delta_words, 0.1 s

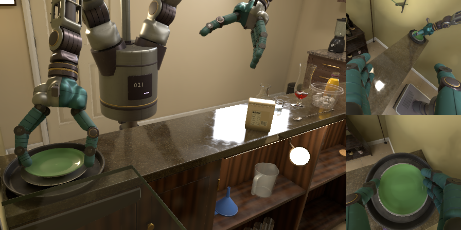R -315 467 716, 1 85 -53, -98 -10 -19, 142, tips 0 -92 232, 37 67 234, 0 78 235, -37 94 234. L 242 201 1179, -51 58 -63, -86 -34 38, 202, tips 0 120 232, 37 -117 234, 0 -117 234, -37 -117 234. Camera 525, 2 40 91, 100 -5 0

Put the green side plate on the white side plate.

R down 1 away 1 tipaway 0 close 14t500501500i500500500m500499500r500499501 L right 0 tipaway 0
